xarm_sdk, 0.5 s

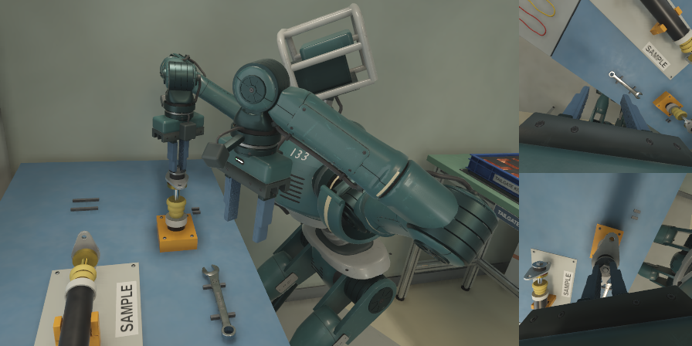R 361 -85 205, 1 0 -100, -94 -35 -1, 16. L 360 308 282, 1 -1 -100, 30 -95 1, 57. Base. Camera 589 779 603, -42 -81 -41, -90 42 10
right.set_servo_cartesian([361.4, -84.8, 204.8, -179.7, -0.4, -69.4])
right.set_gripper_position(127)
left.set_servo_cartesian([360.4, 308.4, 282.1, 179.2, -0.5, 17.4])
left.set_gripper_position(443)
base.move(0.0, 0.0, 0.0)

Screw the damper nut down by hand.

right.set_servo_cartesian([361.0, -85.5, 204.7, -179.7, -0.4, -92.9])
right.set_gripper_position(112)
left.set_servo_cartesian([360.3, 308.4, 281.9, 179.2, -0.5, 17.4])
